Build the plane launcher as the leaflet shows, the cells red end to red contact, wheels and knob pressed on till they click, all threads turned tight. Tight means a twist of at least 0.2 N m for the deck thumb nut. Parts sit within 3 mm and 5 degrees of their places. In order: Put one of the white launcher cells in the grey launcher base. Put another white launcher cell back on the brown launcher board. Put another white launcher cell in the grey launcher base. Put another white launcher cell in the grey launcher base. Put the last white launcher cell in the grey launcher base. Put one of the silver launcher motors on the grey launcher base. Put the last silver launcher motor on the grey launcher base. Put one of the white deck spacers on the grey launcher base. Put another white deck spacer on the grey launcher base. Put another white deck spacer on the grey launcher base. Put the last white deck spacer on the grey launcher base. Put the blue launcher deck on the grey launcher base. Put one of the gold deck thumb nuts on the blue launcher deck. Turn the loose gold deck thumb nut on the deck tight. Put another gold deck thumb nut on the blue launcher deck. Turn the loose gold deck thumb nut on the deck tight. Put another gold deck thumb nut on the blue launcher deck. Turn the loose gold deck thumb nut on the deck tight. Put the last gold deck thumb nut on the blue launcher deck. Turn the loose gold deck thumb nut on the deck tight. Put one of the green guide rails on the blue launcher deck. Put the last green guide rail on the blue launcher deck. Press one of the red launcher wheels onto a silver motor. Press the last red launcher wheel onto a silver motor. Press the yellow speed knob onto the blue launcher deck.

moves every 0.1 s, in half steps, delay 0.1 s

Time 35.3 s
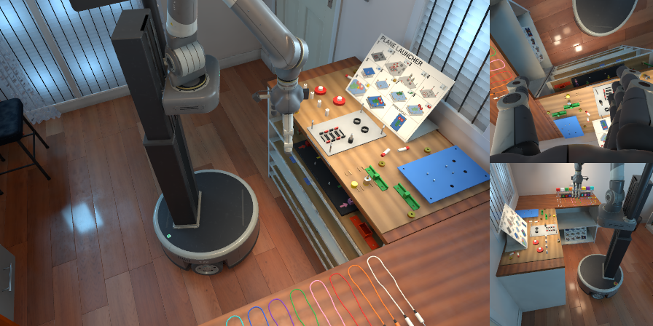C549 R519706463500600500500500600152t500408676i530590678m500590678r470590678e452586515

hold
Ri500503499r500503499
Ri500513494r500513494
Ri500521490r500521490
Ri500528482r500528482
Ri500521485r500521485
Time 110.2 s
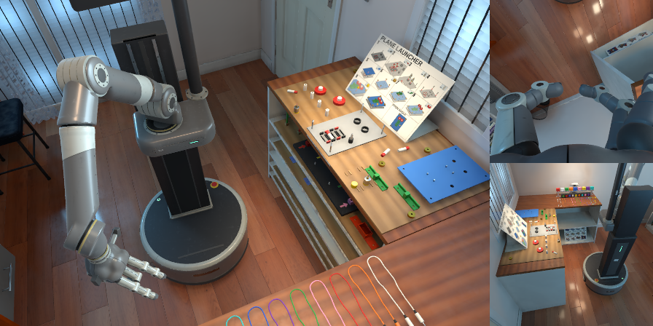C549 R392761360500600500599500483026t500474658i530624657m500524660r470619662e388633442

R503498500 B538502568
B539502571
R500500500500498500500 B540503575
R500498503 B542503578
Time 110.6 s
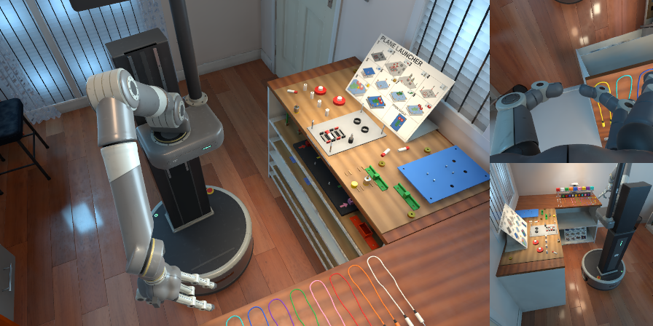C549 R432761346500600500600500505026t500474658i530624657m500524660r470619662e410633425

R503500500 B544503579
B545503580
B545504582
B544504582
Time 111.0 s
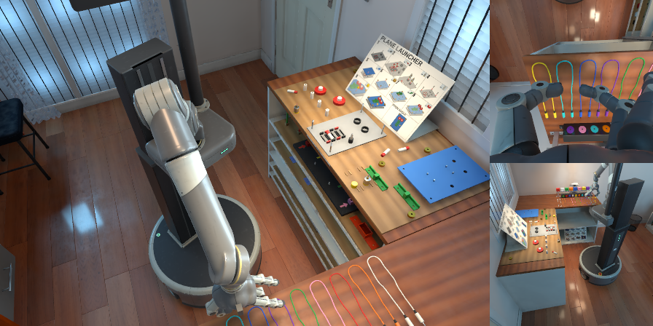C549 R482761340500600500595500530026t500474658i530624657m500524660r470619662e441633412

B544504580
B544504578
B543504577
B542503575
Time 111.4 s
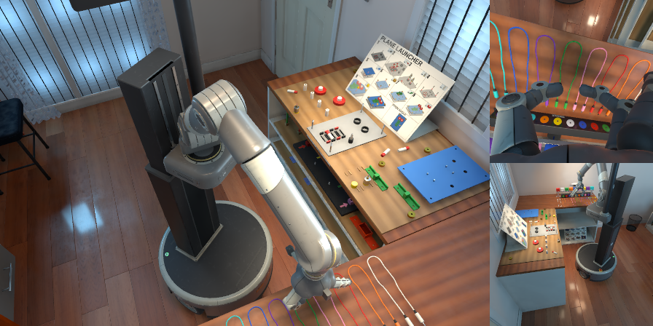C549 R533761348500600500584500554026t500474658i530624657m500524660r470619662e475633406

B541503572
B539503570
B537503567
B534503561
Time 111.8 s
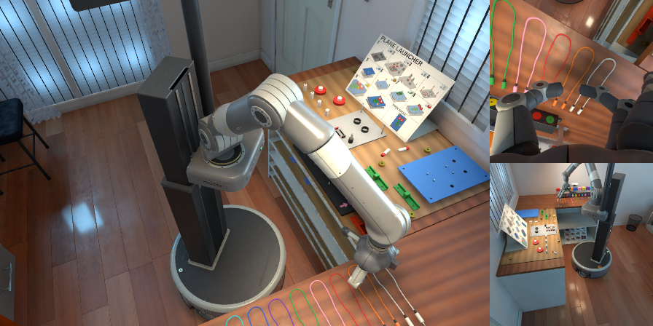C549 R576761365500600500570500571026t500474658i530624657m500524660r470619662e506633409

B531502556
B529502551
B526502546
R500500500 B522502540
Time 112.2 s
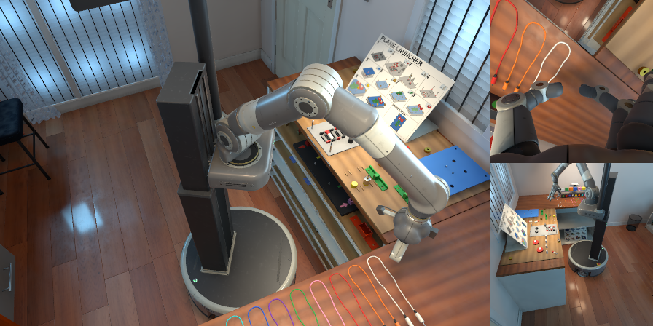C549 R605761385500600500557500582026t500474658i530624657m500524660r470619662e530633416

B519502533
R497498497 B515501527
B512501521
B508501516
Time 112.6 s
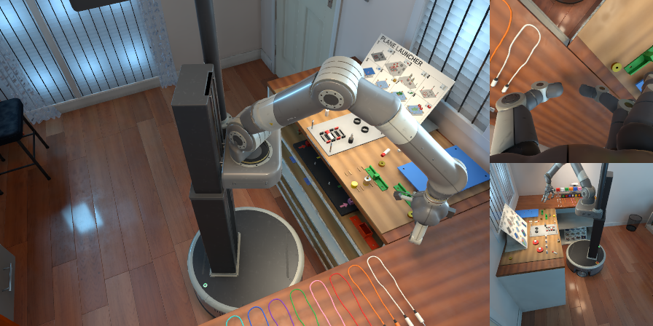C549 R620761397500600500548500588026t500474658i530624657m500524660r470619662e544633422

R499500498500502500500 B504501510
hold
hold
hold
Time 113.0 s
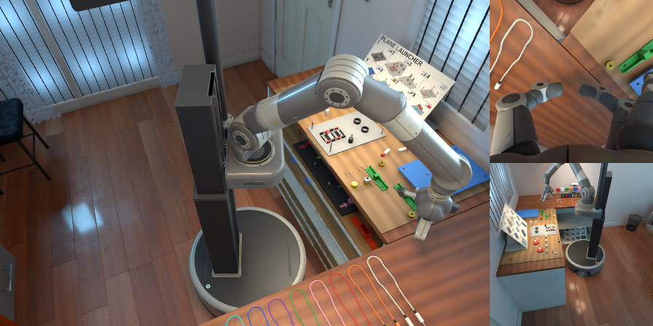C549 R623761400500600500547500588026t500474658i530624657m500524660r470619662e547633424

hold
hold
hold
hold
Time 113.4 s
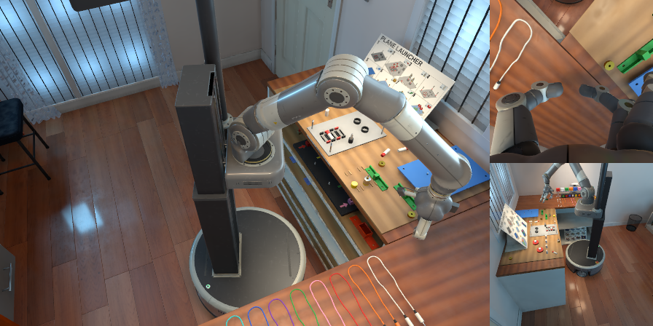C549 R623761400500600500547500588026t500474658i530624657m500524660r470619662e547633424

R501494523500492500500 B500500500
R502488548500484500500
R505494580500474500500
R506504603500466500500
